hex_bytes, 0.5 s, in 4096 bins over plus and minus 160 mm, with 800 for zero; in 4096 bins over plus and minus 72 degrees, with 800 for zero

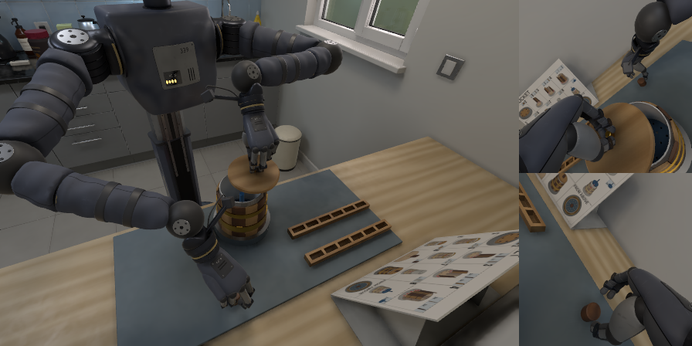R -35 581 237, 0 100 0, 79 0 -61, 46, tips 16 17 125, 23 77 126, 6 77 126, -10 40 67, -21 39 60. L 5 417 486, 0 100 0, -38 0 92, 2, tips 15 -36 124, 23 -53 126, 6 -53 125, -10 -43 56, -22 -42 51. Base. Camera 1530, 3 67 74, 100 -5 0

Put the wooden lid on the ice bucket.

8008008008008008008698008008008008008008008008008008008008008008009807C9870800800800FFF800800800800800800800800800800800800800800800800800800
